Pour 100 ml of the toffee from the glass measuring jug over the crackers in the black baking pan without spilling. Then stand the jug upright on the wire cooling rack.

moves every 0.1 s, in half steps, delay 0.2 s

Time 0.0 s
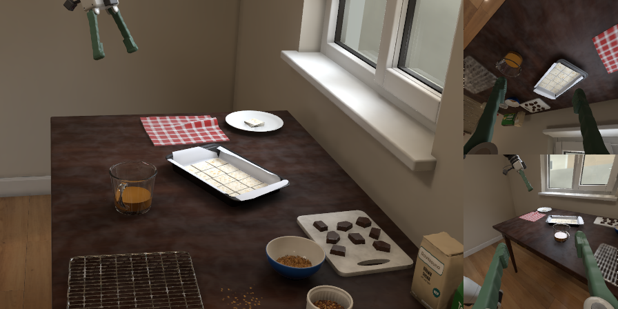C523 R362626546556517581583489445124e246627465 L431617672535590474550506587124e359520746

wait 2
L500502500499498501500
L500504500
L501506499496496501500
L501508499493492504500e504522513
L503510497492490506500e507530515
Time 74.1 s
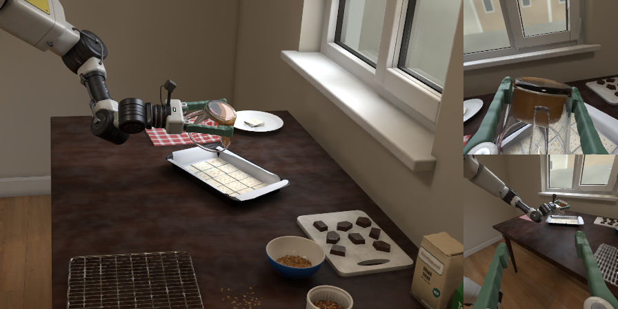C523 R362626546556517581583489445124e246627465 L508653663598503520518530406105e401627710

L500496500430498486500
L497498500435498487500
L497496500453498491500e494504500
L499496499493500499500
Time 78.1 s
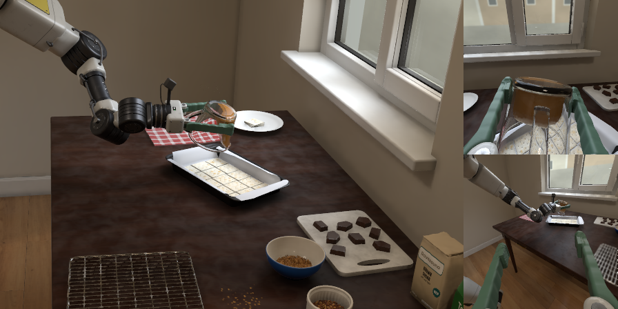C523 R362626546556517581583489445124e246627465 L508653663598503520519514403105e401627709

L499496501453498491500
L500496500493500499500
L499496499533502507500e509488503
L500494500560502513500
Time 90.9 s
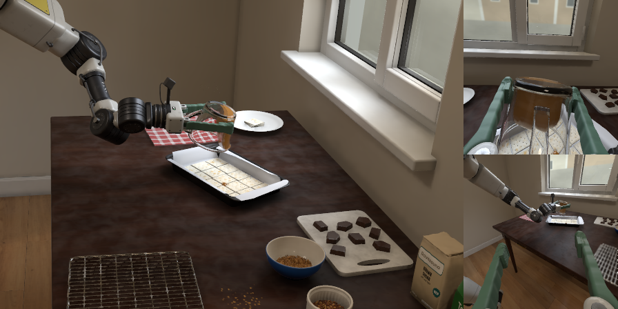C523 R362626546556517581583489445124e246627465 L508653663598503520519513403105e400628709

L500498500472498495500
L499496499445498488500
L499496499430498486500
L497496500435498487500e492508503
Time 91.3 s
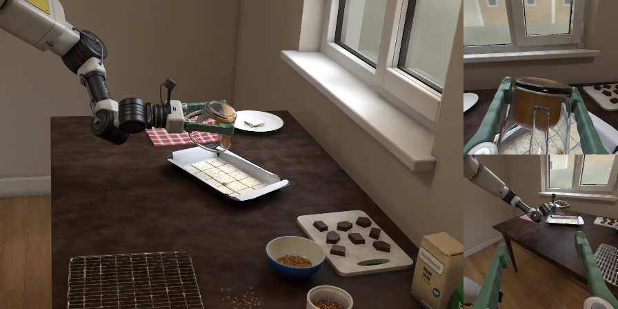C523 R362626546556517581583489445124e246627465 L508653663598503520519515403105e401627709

L499496501453498491500
L499496501493500499500
L499498499531502508500
L500496500560502513500
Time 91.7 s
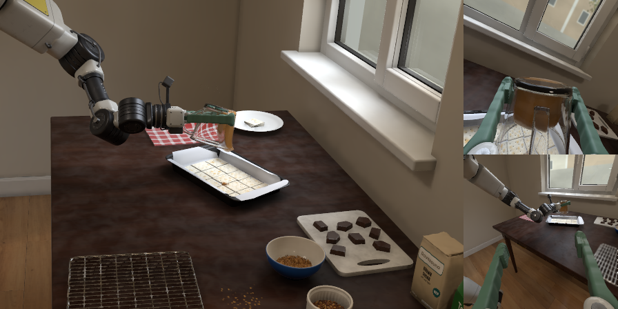C523 R362626546556517581583489445124e246627465 L508653663598503520520474406105e399630709

L500496500571502516500e514484500
L499496499562502513500
L499496499541502509500
L500498500506500503500
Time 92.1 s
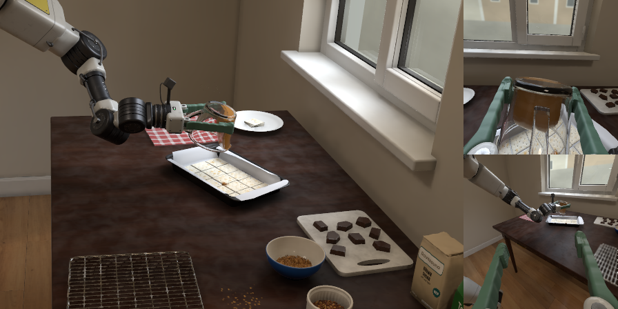C523 R362626546556517581583489445124e246627465 L508653663598503520519513403105e401627709

L500496500472500495500
L497498500445498488500e494508500
L497496500429498484500
L499496499435498487500
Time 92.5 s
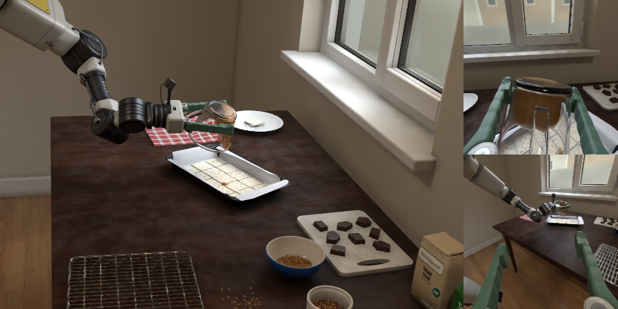C523 R362626546556517581583489445124e246627465 L508653663598503520519515403105e401627709

L500496500453498491500
L499496501493500499500
L497498500533502507500
L500496500560502513500e514482500
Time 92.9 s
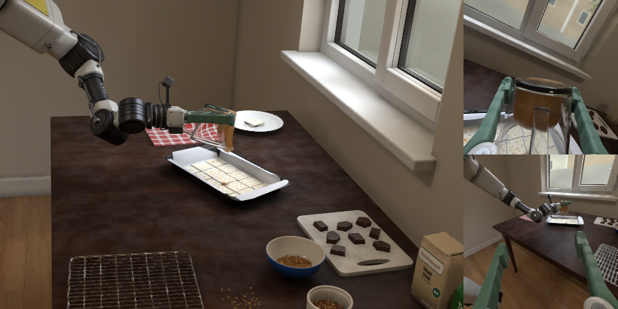C523 R362626546556517581583489445124e246627465 L508653663598503520520474406105e399630709

L500496500571502516500
L500496500561502514500
L499498499541502509500
L499496499507500501500
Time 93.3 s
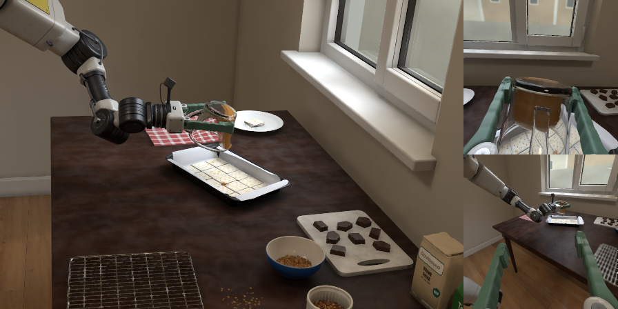C523 R362626546556517581583489445124e246627465 L508653663598503520519519404105e401627709

L499496499472498495500
L499498499443498490500e496508499
L499496501430498486500
L499496501435498487500
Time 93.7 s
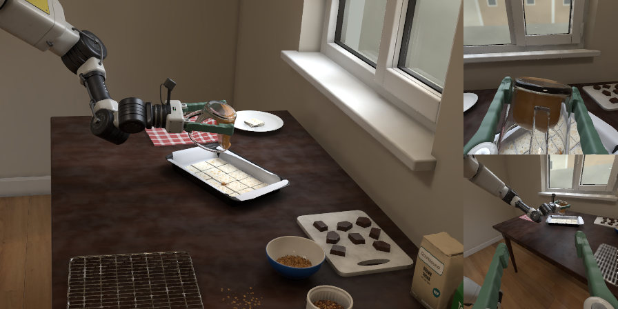C523 R362626546556517581583489445124e246627465 L508653663598503520519515403105e401627709

L497496500453498491500
L499498499493500499500
L499498499533502507500
L500494500560502513500e516482501
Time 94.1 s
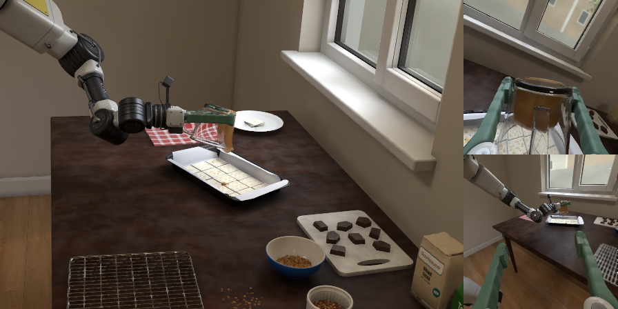C523 R362626546556517581583489445124e246627465 L508653663598503520520474406105e399630709

L499496501571502516500
L500496500562502513500
L499498499541502509500
L500496500506500503500
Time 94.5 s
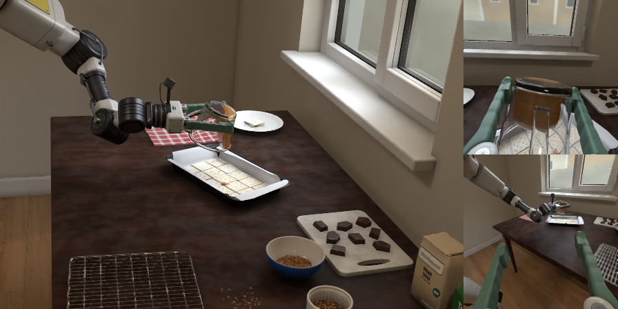C523 R362626546556517581583489445124e246627465 L508653663598503520519519404105e401627710

L500496500472498495500
L499496499445498488500e494508497
L497498500430498486500
L497498500435498487500
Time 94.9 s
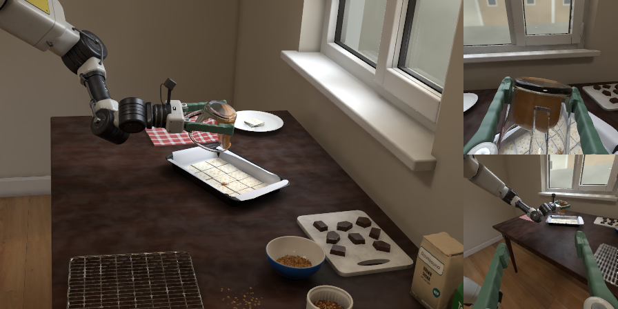C523 R362626546556517581583489445124e246627465 L508653663598503520519515403105e401627709

L497496500449498490500
L500496500472498495500
L500496500
hold
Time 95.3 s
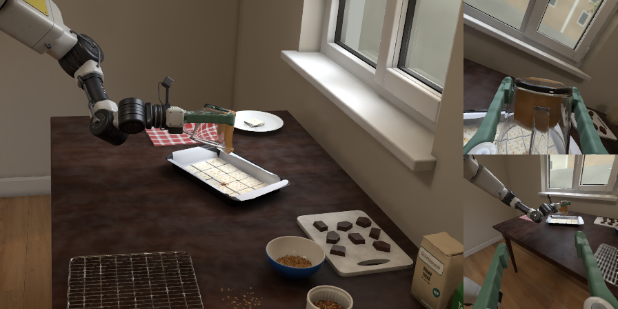C523 R362626546556517581583489445124e246627465 L508653663598503520520470407105e399630709

hold
hold
hold
hold
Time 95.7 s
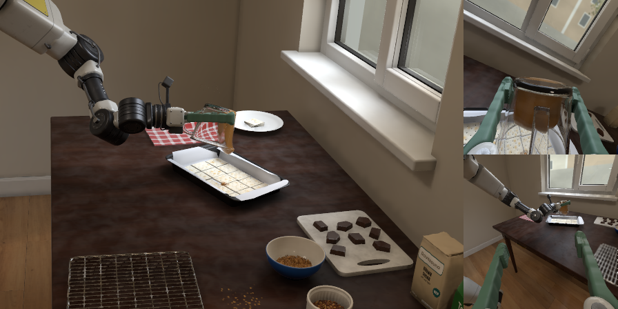C523 R362626546556517581583489445124e246627465 L508653663598503520520469407105e398630709

hold
hold
hold
L499496499518502504500e509490503
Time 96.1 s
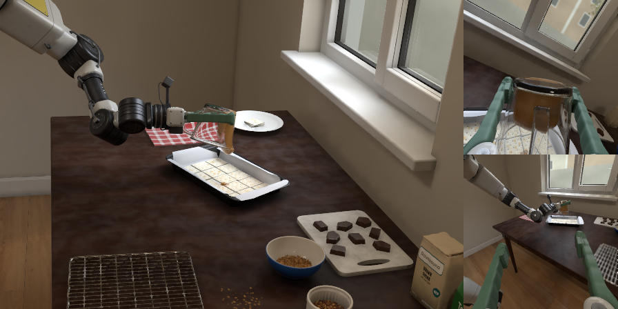C523 R362626546556517581583489445124e246627465 L508653663598503520520470407105e398630709

L499496499541502509500
L499496501561502514500
L499498501571502516500
L500496500562502513500
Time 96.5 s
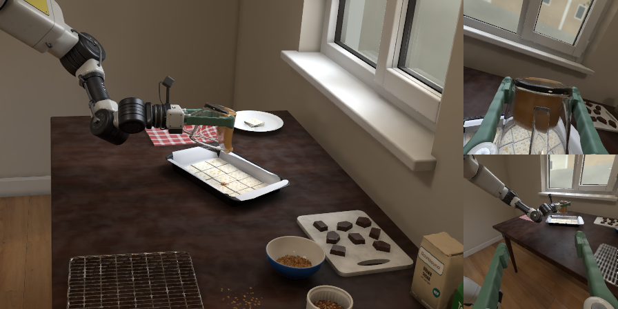C523 R362626546556517581583489445124e246627465 L508653663598503520520491402105e400629709

L499498499543502508500
L499496499507500501500e506494500
L499496499472498495500e500498500
L500496500443498490500
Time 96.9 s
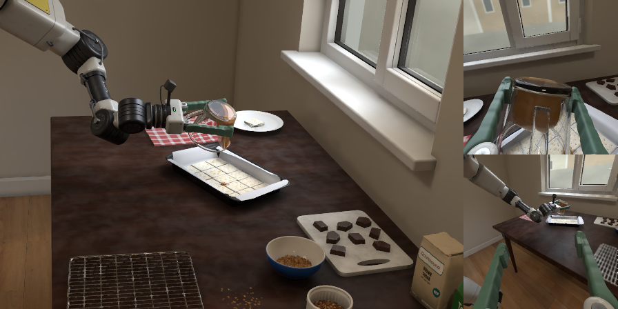C523 R362626546556517581583489445124e246627465 L508653663598503520518531407105e401627709

L499498501429498487500
L497498500435498487500
L499496499453498491500
L500496500493500499500e503498500
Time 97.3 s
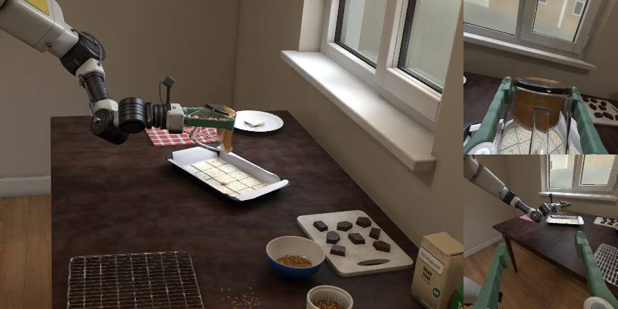C523 R362626546556517581583489445124e246627465 L508653663598503520520487403105e400628709

L500496500531502505500e511488503
L499496501560502513500
L499496501571502516500
L499494499562502513500
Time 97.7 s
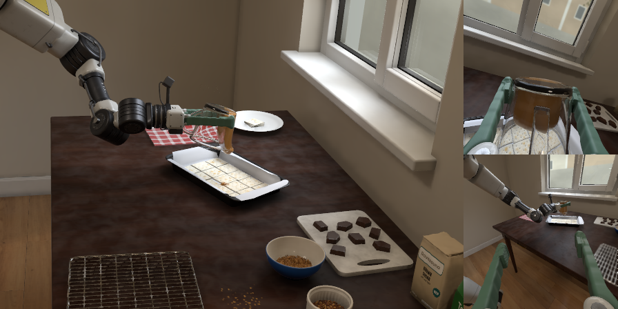C523 R362626546556517581583489445124e246627465 L508653663598503520520491402105e400629709

L499498499541502509500
L500498500506500503500
L500496500472498495500
L499496499445498488500e496506499
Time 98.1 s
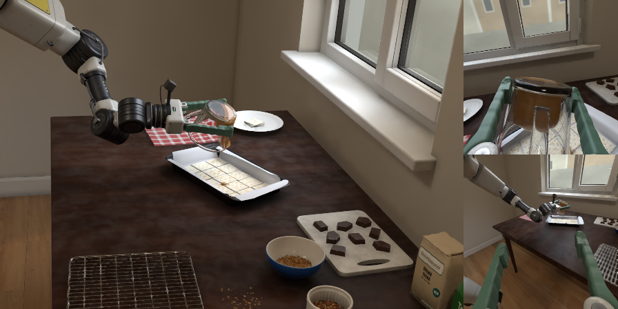C523 R362626546556517581583489445124e246627465 L508653663598503520518530406105e401627710

L499496499430498486500
L497498500435498487500
L497498500453498491500
L499496501493500499500
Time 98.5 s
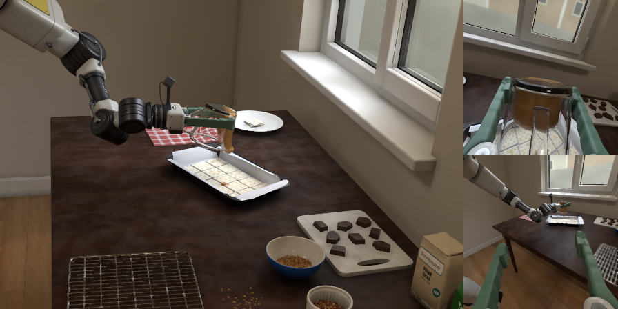C523 R362626546556517581583489445124e246627465 L508653663598503520520487403105e400628709

L500496500533502507500
L499496499560502513500e513482501
L499496499571502516500
L500496500562502513500
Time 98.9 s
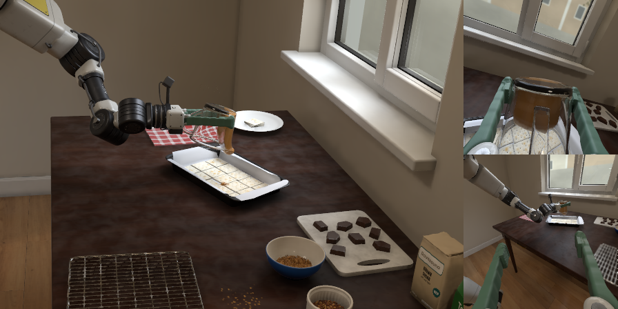C523 R362626546556517581583489445124e246627465 L508653663598503520520491402105e399629709

L500498500541502509500
L499496499506500503500
L499496499472498495500
L497496500445498488500e494508500
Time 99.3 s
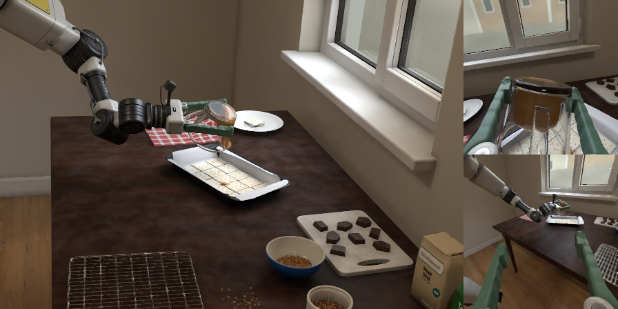C523 R362626546556517581583489445124e246627465 L508653663598503519518530406105e401626709

L499496501430498486500
L500496500435498487500
L499498499453498491500
L497496500493500499500
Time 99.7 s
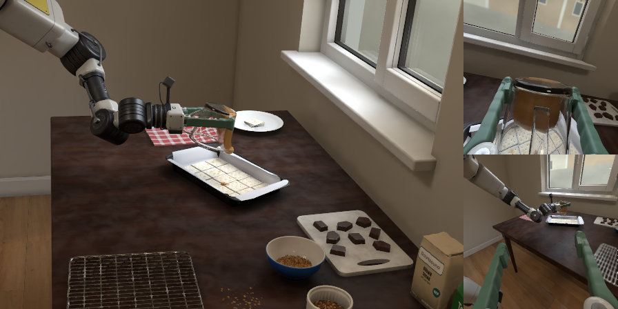C523 R362626546556517581583489445124e246627465 L508653663598503520520487403105e400628709

L497496500531502508500e509488503
L500496500560502513500
L500496500571502516500
L500496500562502513500
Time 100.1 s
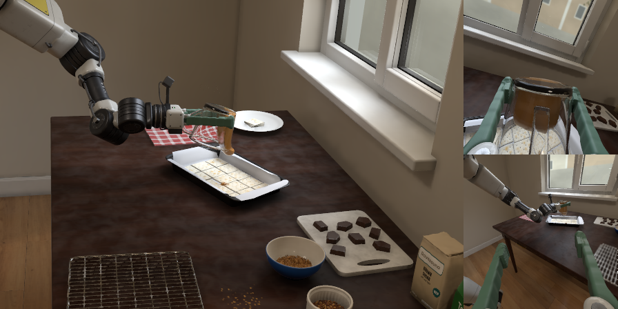C523 R362626546556517581583489445124e246627465 L508653663598503520520491402105e399629709

L500496500541502509500
L499498499506500503500e506494500
L499496499472498495500e501500499
L500496500445498488500
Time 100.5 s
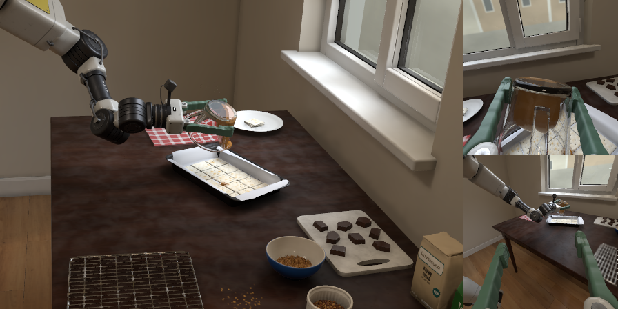C523 R362626546556517581583489445124e246627465 L508653663598503520518530406105e401627709

L499498501430498486500
L497498500435498487500
L497496500449498490500e494506500
L499496499472500495500
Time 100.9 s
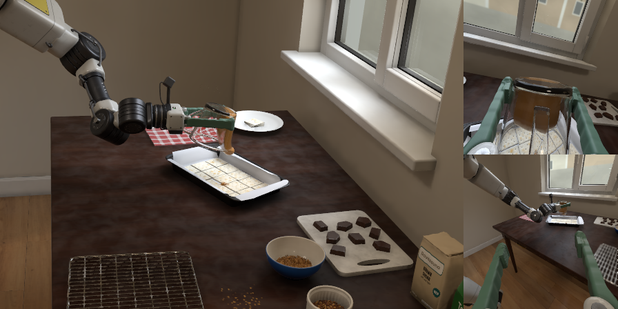C523 R362626546556517581583489445124e246627465 L508653663598503520520493402105e400628709

L500496500
L499496501500500500500
hold
hold
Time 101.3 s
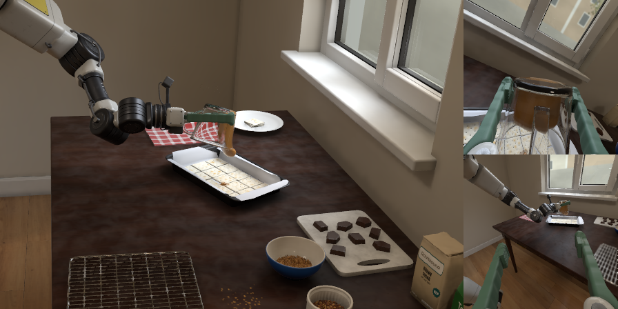C523 R362626546556517581583489445124e246627465 L508653663598503519520469407105e399629709

hold
hold
hold
hold
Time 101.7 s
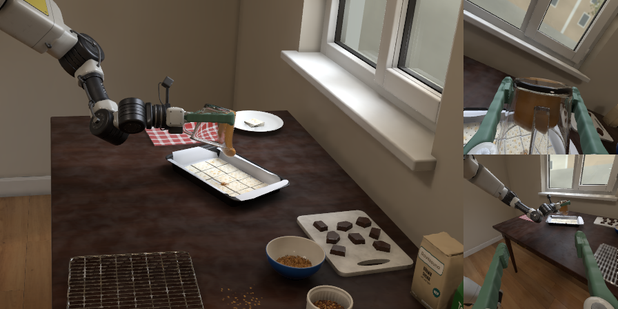C523 R362626546556517581583489445124e246627465 L508653663598503520520469407105e399629709

hold
hold
hold
hold
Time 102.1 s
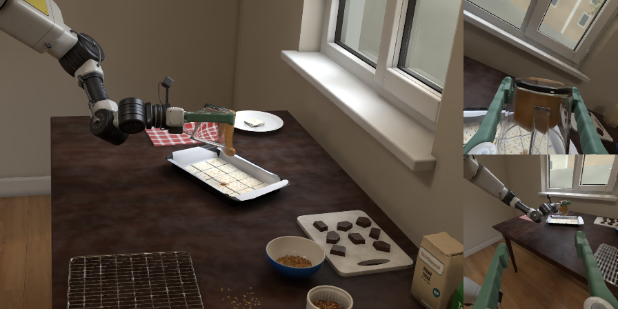C523 R362626546556517581583489445124e246627465 L508653663598503520520469407105e399629709

hold
hold
hold
L501496501518500504500
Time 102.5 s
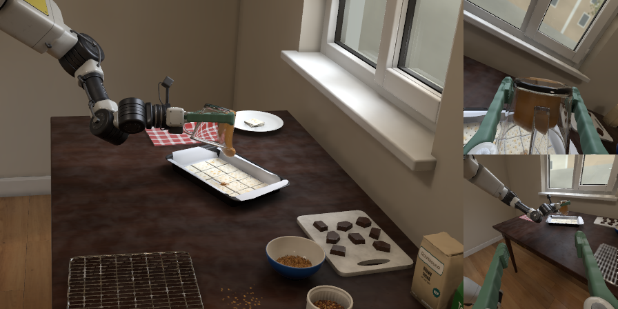C523 R362626546556517581583489445124e246627465 L508653663598503520520469407105e399629709

L501496501541502509500
L503496503561502514500
L503496503571502516500
L503498503562502513500e514484500
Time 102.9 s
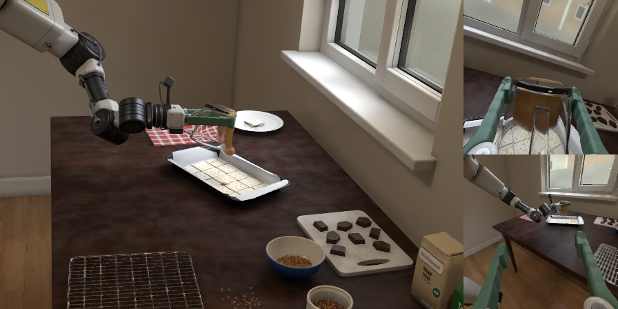C523 R362626546556517581583489445124e246627465 L508653663598503519520491402105e400629709

L501498501541502509500
L503496503506500503500
L503496503472498495500
L501496501445498488500
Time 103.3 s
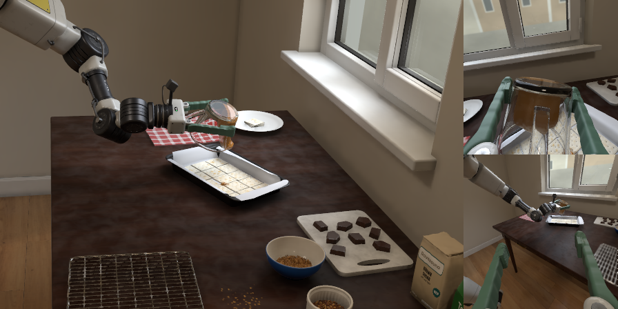C523 R362626546556517581583489445124e246627465 L509653664598503520518530406105e402626710

L500496503430498486500
L501496504435498487500e493506504
L501496501453500491500
L501496501493500499500
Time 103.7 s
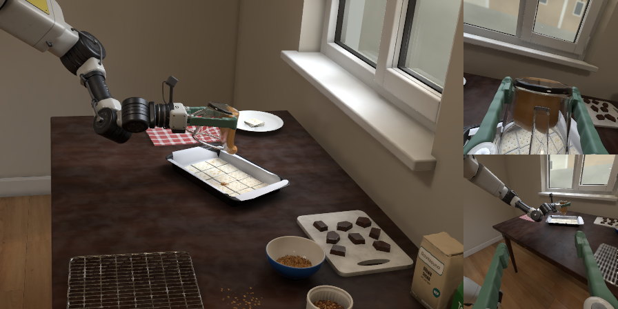C523 R362626546556517581583489445124e246627465 L510653665598503520520487403105e400628710

L500498500531500508500
L499496499558502512500
L497496500571502516500
L499496501562502513500e513482501
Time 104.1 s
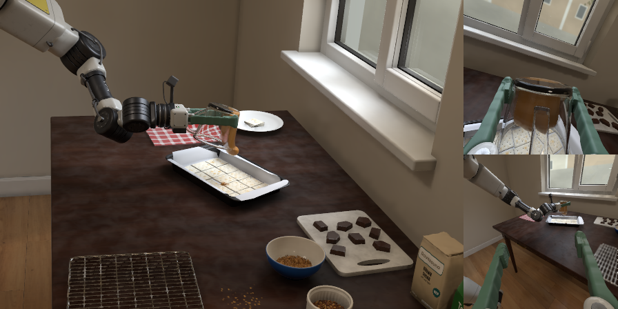C523 R362626546556517581583489445124e246627465 L510653665598503520520491402105e400628710

L500496500541502509500
L500496500506500503500
L499498499472498495500
L499496499445498488500
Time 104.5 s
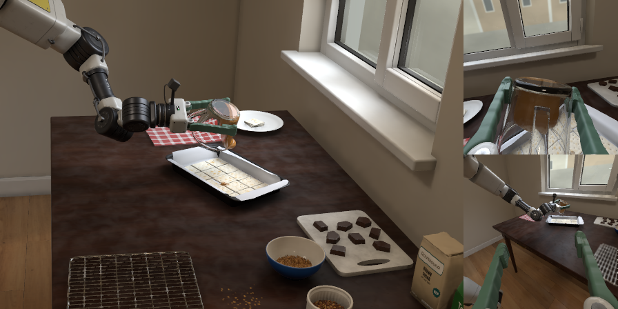C523 R362626546556517581583489445124e246627465 L510653665598503520518530406105e402625710

L500496500430498486500
L499496501435498487500e493508502
L497498500453498491500
L499496499493500499500
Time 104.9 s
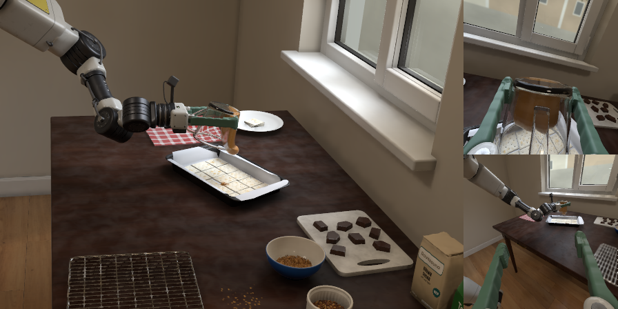C523 R362626546556517581583489445124e246627465 L511653665598503520520487403105e400628710

L499496499533502507500
L499496501560502513500
L499496499571502516500
L499496499562502513500e514484500
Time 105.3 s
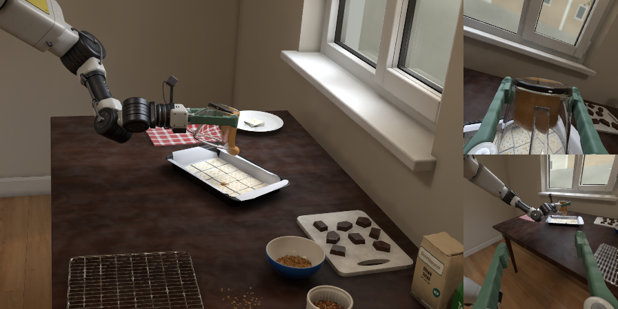C523 R362626546556517581583489445124e246627465 L510653665598503520520491402105e400628710

L500496500541502509500
L501496501506500503500
L500498500472498495500
L497498500445498488500
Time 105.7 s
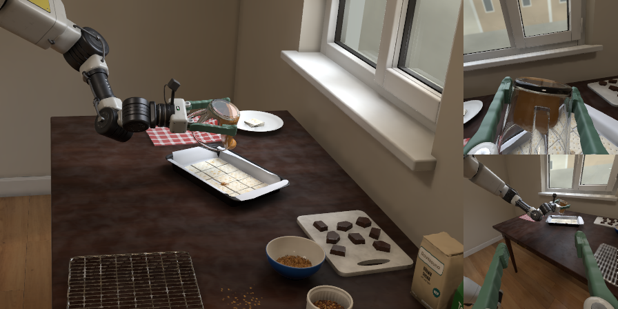C523 R362626546556517581583489445124e246627465 L510653665598503520518530406105e402625710

L497496500430498486500
L499496499435498487500e492508500
L499496499453498491500
L499496499493500499500
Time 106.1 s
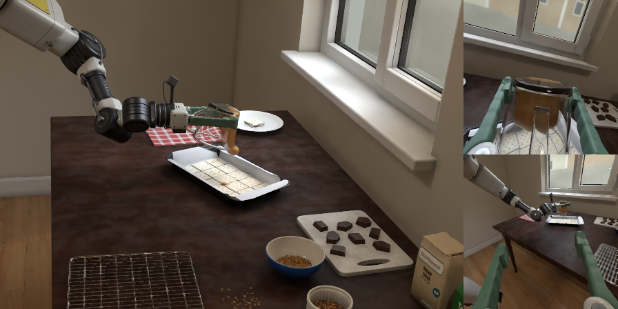C523 R362626546556517581583489445124e246627465 L510653665598503520520487403105e400628710

L497498500533502507500
L499496501560502513500
L500496500571502516500
L500496500562502513500e516484501
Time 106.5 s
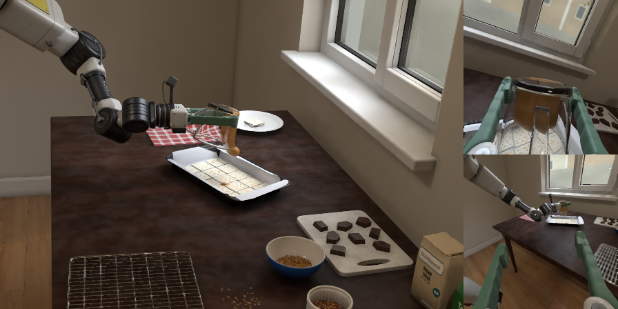C523 R362626546556517581583489445124e246627465 L510653665598503520520485403105e400628710

L500496500541502509500
L500496500504500501500
L499496499472498495500
L499498499445498488500
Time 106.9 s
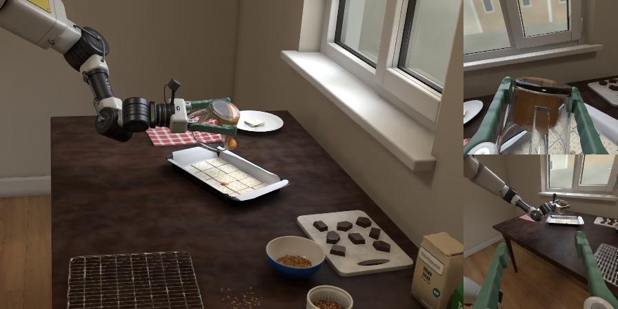C523 R362626546556517581583489445124e246627465 L511653665598503520518530406105e402625711

L497496500430498486500
L497496500435498487500e490508502
L499496499450498491500
L500496500472500495500
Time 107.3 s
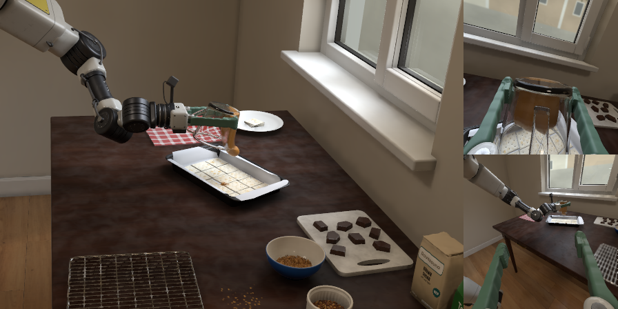C523 R362626546556517581583489445124e246627465 L510653665598503520520487403105e400628710

hold
hold
hold
hold
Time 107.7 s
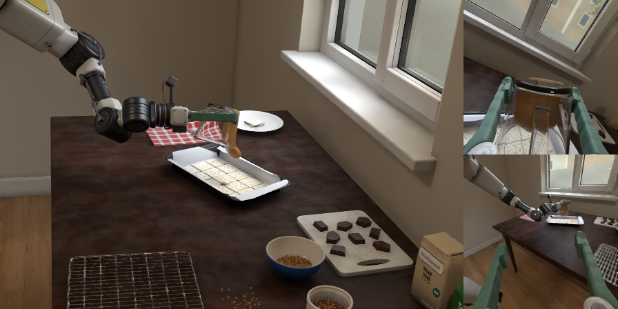C523 R362626546556517581583489445124e246627465 L510653665598503520520469407105e399629710

hold
hold
hold
hold
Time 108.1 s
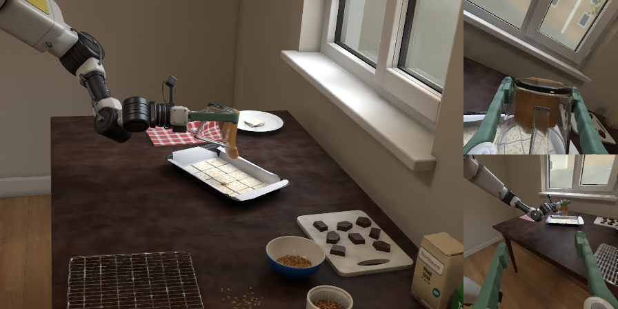C523 R362626546556517581583489445124e246627465 L510653665598503519520469407105e399629710

hold
hold
hold
hold
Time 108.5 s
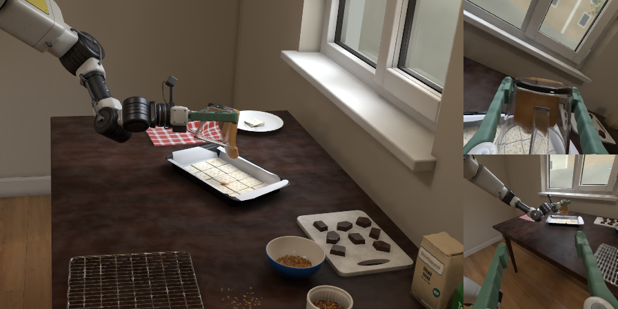C523 R362626546556517581583489445124e246627465 L510653665598503520520469407105e399629710

hold
hold
hold
L499498499503500500500
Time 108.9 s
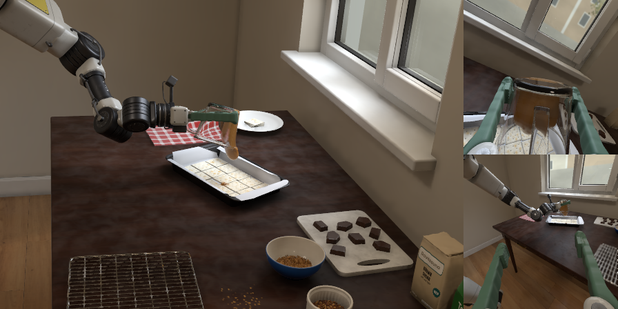C523 R362626546556517581583489445124e246627465 L510653665598503520520469407105e399629710

L499498499518500504500
L499496499538500509500
L499494501560502513500
L499498501571502516500e516480504
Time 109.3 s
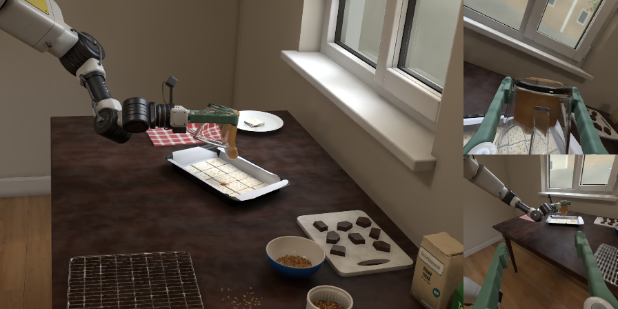C523 R362626546556517581583489445124e246627465 L510653665598503520520475405105e399629710

L500496500562502513500
L500496500543502508500
L500496500506500503500
L497496500472498495500
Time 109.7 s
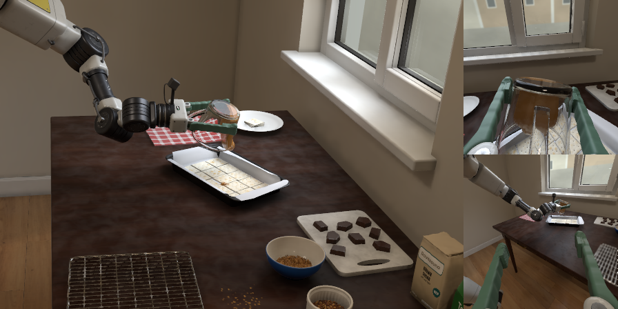C523 R362626546556517581583489445124e246627465 L510653665598503520518527406105e402625710

L499498499445498488500
L499498499430498486500e490510502
L499496501435498487500
L497496500453500491500
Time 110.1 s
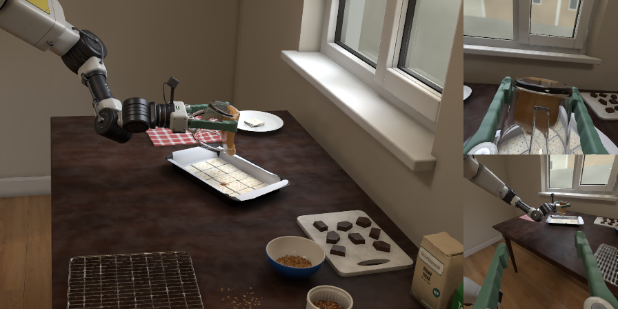C523 R362626546556517581583489445124e246627465 L510653665598503520520500402105e401627710

L499496499493500499500
L499496499531502508500
L499496499560502513500
L499496501571502516500e514482500
